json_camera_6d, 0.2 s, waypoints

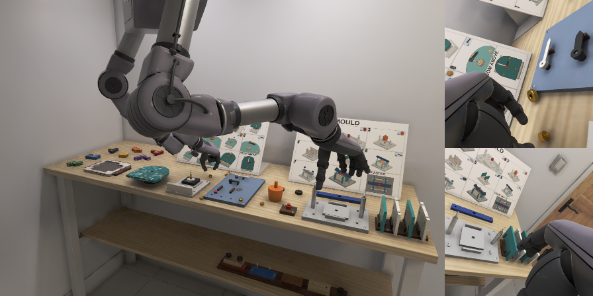R 280 74 791, 9 93 36, 80 -28 53, 96, tips 15 -12 123, 26 105 124, 5 106 125, -16 106 122, -40 102 103. L -53 83 1350, -5 80 60, -91 21 -36, 12, tips 15 -27 125, 22 -65 126, 5 -43 74, -11 -40 66, -27 -37 60. Base. Camera 511, 2 -96 -28
{"right": {"position": [0.280, 0.074, 0.791], "rotation": [-0.594, -0.242, 0.767, 0.800, -0.282, 0.530], "gripper": 0.096, "thumb": [0.015, -0.012, 0.123], "index": [0.026, 0.105, 0.124], "middle": [0.005, 0.106, 0.125], "ring": [-0.016, 0.106, 0.122], "little": [-0.040, 0.102, 0.103]}, "left": {"position": [-0.053, 0.083, 1.350], "rotation": [0.418, 0.563, -0.713, -0.907, 0.212, -0.364], "gripper": 0.012, "thumb": [0.015, -0.027, 0.125], "index": [0.022, -0.065, 0.126], "middle": [0.005, -0.043, 0.074], "ring": [-0.011, -0.040, 0.066], "little": [-0.027, -0.037, 0.060]}, "base": [0.000, 0.000, 0.000]}

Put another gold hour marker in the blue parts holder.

{"right": {"position": [0.280, 0.074, 0.790], "rotation": [-0.594, -0.237, 0.769, 0.800, -0.281, 0.531], "gripper": 0.096, "thumb": [0.015, -0.012, 0.123], "index": [0.026, 0.105, 0.124], "middle": [0.005, 0.106, 0.125], "ring": [-0.016, 0.106, 0.122], "little": [-0.040, 0.102, 0.103]}, "left": {"position": [-0.055, 0.082, 1.353], "rotation": [0.406, 0.391, -0.826, -0.914, 0.157, -0.375], "gripper": 0.012, "thumb": [0.015, -0.027, 0.125], "index": [0.022, -0.066, 0.126], "middle": [0.005, -0.044, 0.075], "ring": [-0.011, -0.040, 0.067], "little": [-0.027, -0.037, 0.060]}, "base": [0.000, 0.000, 0.000]}
